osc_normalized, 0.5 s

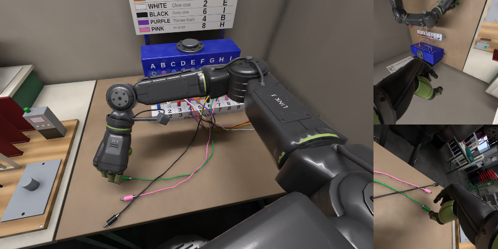R 367 39 49, 12 18 -98, -86 51 -1, 14, tips 15 27 124, 15 67 125, 6 44 74, -10 40 66, -21 39 60. L 635 167 483, 81 2 -59, 38 75 54, 14, tips 15 -26 124, 15 -68 126, 6 -43 74, -10 -40 66, -21 -39 60. Base. Head -26 49. Camera 94 -34 505, 59 -29 -75, -44 -90 0

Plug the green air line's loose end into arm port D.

[0.003, -0.007, -0.029, 0.104, -0.064, 0.002, 0.71, 0.000, 0.000, 0.000, 0.000, 0.000, 0.000, 0.000, 0.000, 0.000, 0.000, 0.000, 0.000, 0.000, 0.000, 0.000, 0.001, 0.003, -0.001, 0.000, 0.000, 0.000, 0.71, 0.000, 0.000, 0.000, 0.000, 0.000, 0.000, 0.000, 0.000, 0.000, 0.000, 0.000, 0.000, 0.000, 0.000, 0.000, 0.000, 0.000, 0.000, 0.000, 0.000]
